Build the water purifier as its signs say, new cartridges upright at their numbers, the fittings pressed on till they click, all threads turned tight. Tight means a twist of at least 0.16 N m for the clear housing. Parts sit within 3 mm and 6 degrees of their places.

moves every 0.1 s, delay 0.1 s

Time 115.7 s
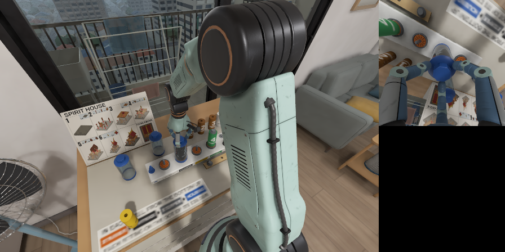C545 R489635360500600500410500456050t500467646i528517646m472516646e520518300

Rt500503499i496498499m504498499
Rt500510497i487493496m513493496
Rt500504500i496498500m500500501
Rt500502501i502501501m499501501
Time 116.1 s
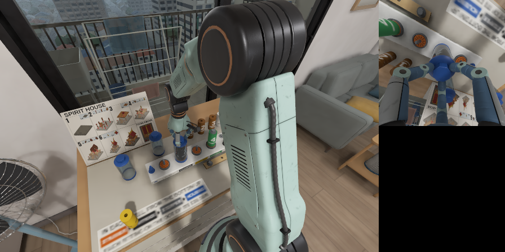C545 R489635360500600500410500456035t500475645i522513646m477513646e520518300

Rt500503499i493496498m508495497
Rt500512495i482489491m520488490
Rt500518491i474485485m527484484
R500500500500512500500
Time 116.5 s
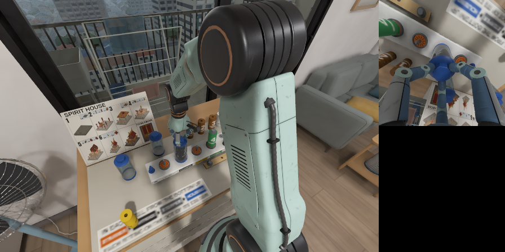C545 R489635360500600500410500456033t500476646i521512646m478512646e520518300

R500500500500533500500i476487486m525486486
R500500500500548500500
R500500500500553500500
R500500500500554500500
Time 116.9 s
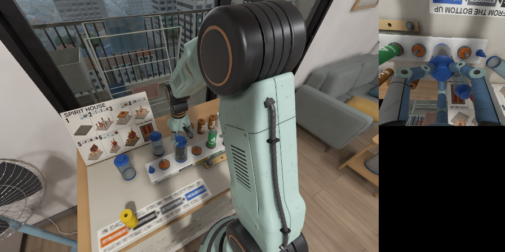C545 R489635360500600500402500517032t500476645i521512646m479513646e520518300

R501500500500554500500
R501500500500553500500
R501500500500554500500
R501500500500553500500
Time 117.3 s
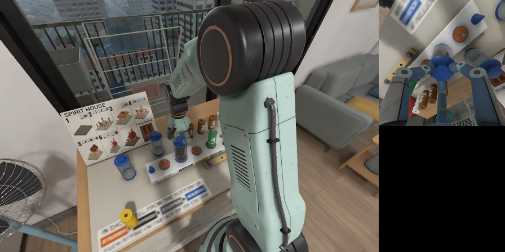C545 R489635360500600500445500584032t500476645i521512646m479513646e520518300

R501501500500553500500
R501501500500554501500i475488486m523485486
R501500500500553501500
R501500500500554500500
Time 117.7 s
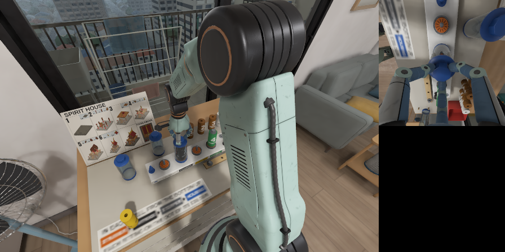C545 R489635361500600500523500597032t500476645i521511646m479513646e520518300

R501501500499553500500
R501501500499554500500
R501500500500554500500
R500500499500553500500
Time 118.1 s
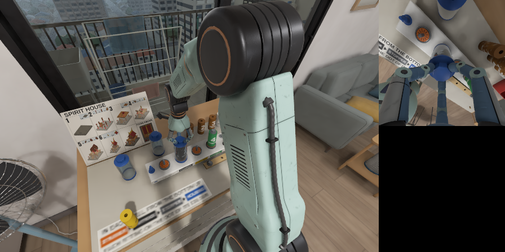C545 R489635361500600500586500551032t500475645i521511646m479512646e520518301

R500501499500553500500
R501501500500553500500
R500500500500554500500i475489486
R500501500500553500500
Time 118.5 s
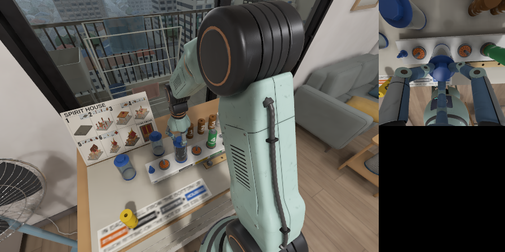C545 R489635361500600500596500472032t500476645i521511645m479512646e520518301

R500501500500553500500
R500500500500541500500
R500500500500520500500
hold
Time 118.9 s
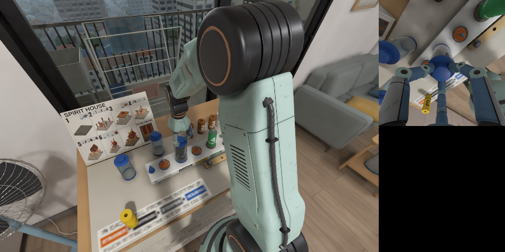C545 R489636361500600500566500425032t500476645i521512645m479512646e520518301

R500500500500501500500
hold
hold
R500500500500498500500t500509496i487494494m513493494
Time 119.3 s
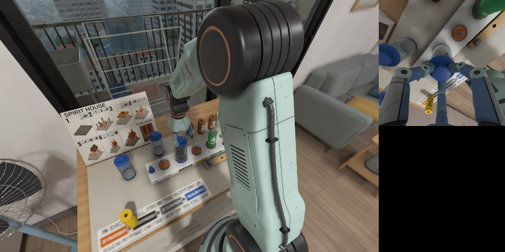C545 R489636361500600500565500424032t500476645i521512645m479512646e520518301

R500500500500496500500t500499500i499500500m501500500
R500500500500492500500t500498500i502501500m498501500
R500500500500485500500t500496500i504502500m497502500
R500501500500469500500t500495500i506503500m495504500
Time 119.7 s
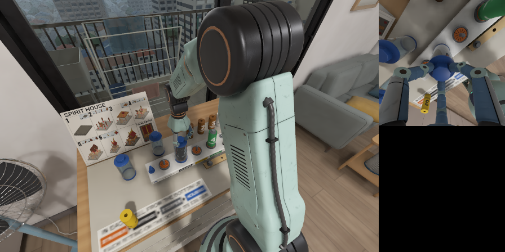C545 R489635361500600500575500434038t500473646i523513646m476513646e520518301

R500501500500452500500t500494501i506503501
R500500500500444500500t500497501
R500500500500444500500t500498501
R500500500500443500500
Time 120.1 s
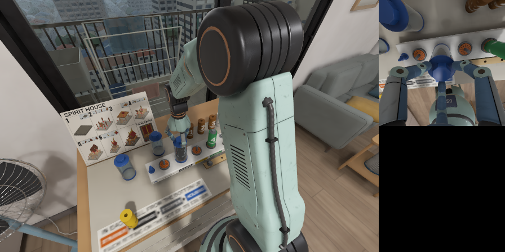C545 R489636361500600500600500505049t500467646i528516647m472516646e520518301

R500500500500442500500
R500500500500442500500
R500500500500443500500
R500500500500444500500
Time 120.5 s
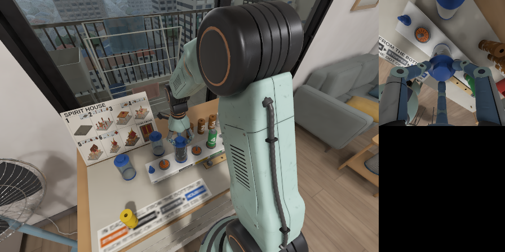C545 R489636361500600500560500580049t500467647i528516647m472516646e520518301

R500500500500443500500
R500500500500443500500
R500500500500443500500
R500500500500443500500
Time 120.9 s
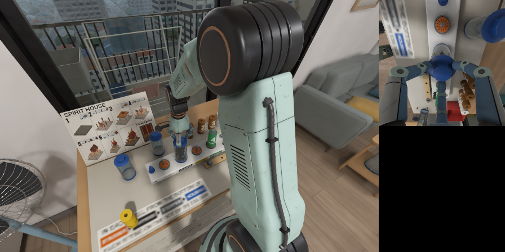C545 R489636361500600500479500598049t500467647i528516647m472516646e520518301

R500500500500443500500
R500500500500443500500
R500500500500443500500
R500500500501443500500
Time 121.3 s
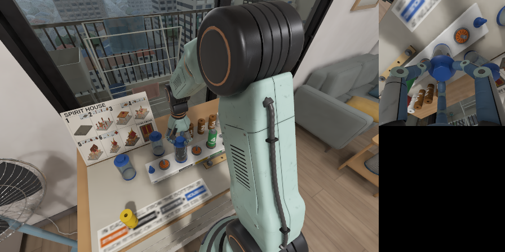C545 R489636361500600500412500547049t500467647i528516647m472516646e520518301

R500500500501443500500
R500500500500443499500
R500500500500447499500
R500500500500468500500
